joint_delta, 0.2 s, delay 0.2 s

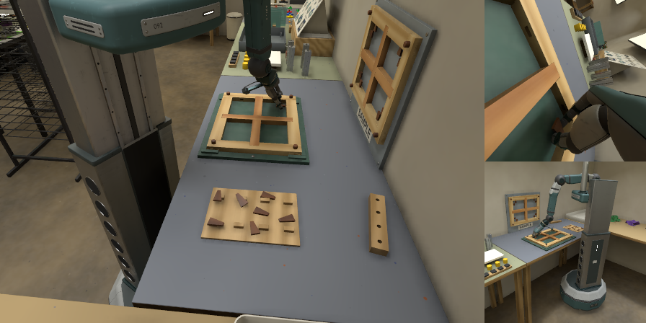R joints -87 87 85 -37 -42, 101 568 828, 41 23 -88, -48 88 0, 5, tips 15 32 125, 15 61 126, 6 44 72. Torso joints 900. Base. Camera 586 -389 1366, -45 65 -62, 82 58 1

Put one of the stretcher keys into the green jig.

R502501497502499497t500502500i500498500m500500500 B500500500
